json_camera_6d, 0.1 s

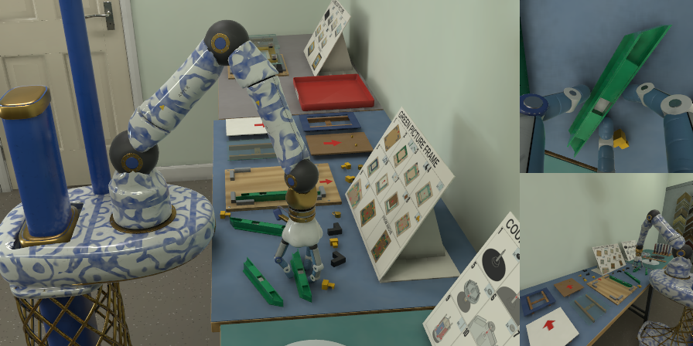R 101 230 1497, 4 89 45, 99 -9 8, 42, tips 0 -29 147, 25 14 147, -25 14 147. Base. Camera 901, -4 -89 -45
{"arm": {"position": [0.101, 0.230, 1.497], "rotation": [-0.107, -0.443, 0.890, 0.993, -0.087, 0.076], "gripper": 0.042, "thumb": [0.000, -0.029, 0.147], "index": [0.025, 0.014, 0.147], "middle": [-0.025, 0.014, 0.147]}, "base": [0.000, 0.000, 0.000]}

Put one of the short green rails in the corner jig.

{"arm": {"position": [0.100, 0.230, 1.497], "rotation": [-0.107, -0.443, 0.890, 0.993, -0.087, 0.076], "gripper": 0.033, "thumb": [0.000, -0.023, 0.147], "index": [0.019, 0.011, 0.147], "middle": [-0.020, 0.011, 0.147]}, "base": [0.000, 0.000, 0.000]}
